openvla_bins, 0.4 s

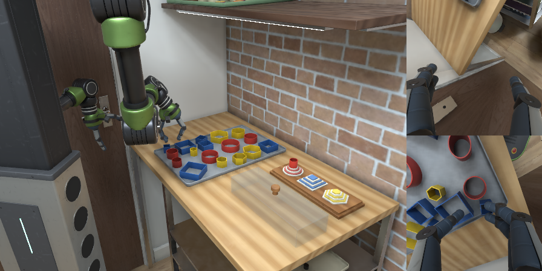R -131 8 1407, 5 90 43, -100 7 -4, 36, tips 0 -27 146, 12 26 147, -12 26 147. L -391 -10 1422, 42 51 75, -39 85 -35, 126, tips 0 75 145, 12 -74 147, -12 -74 147. Base. Camera 682, -4 -90 -43

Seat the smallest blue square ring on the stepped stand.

120 135 135 127 124 127 73 128 128 128 128 128 128 128 128 128 128 128 128 128 128 128 255 128 128 128 128 128 128 128 128 128 128 128 128
